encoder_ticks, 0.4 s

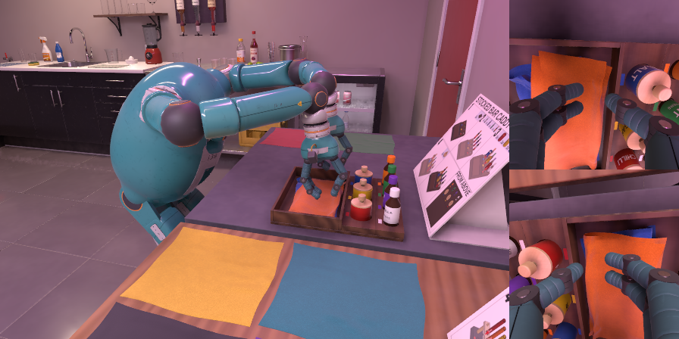R joints 101 79 -64 100 89 -87 -134, 565 -288 83, 17 0 -98, -98 0 -17, 24, tips 0 -21 146, 12 20 147, -12 20 146. L joints 125 22 -79 68 -91 87 73, 562 -100 83, 18 -1 -98, 98 0 18, 24, tips 0 21 146, 12 -20 146, -12 -20 146. Torso joints 379. Base. Camera 665 -1117 485, -30 87 -38, 95 32 -2
3202,2945,1325,3187,3065,1062,523,24,0,-21,146,12,20,147,-12,20,146,3474,2301,1151,2821,1016,3032,2881,24,0,21,146,12,-20,146,-12,-20,146,379,0,0,2048

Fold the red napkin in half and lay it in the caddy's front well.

3236,2965,1320,3205,3093,1040,530,24,0,-21,146,12,19,146,-12,19,146,3496,2314,1165,2845,1032,3057,2898,24,0,21,146,12,-19,146,-12,-20,146,379,0,0,2048
